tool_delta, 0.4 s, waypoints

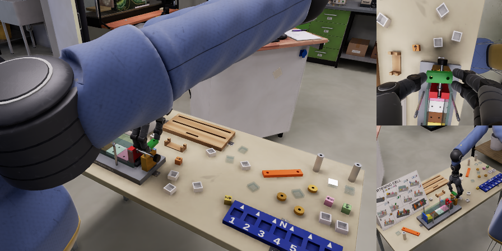R -123 588 829, 0 100 -1, -48 -1 -88, 54, tips 0 -38 176, 15 38 178, -15 38 178. Base. Camera 727, 1 53 85, 100 -2 0

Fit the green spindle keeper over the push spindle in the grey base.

R492507512499499505485t500512497i500491498m500491498 B500500500
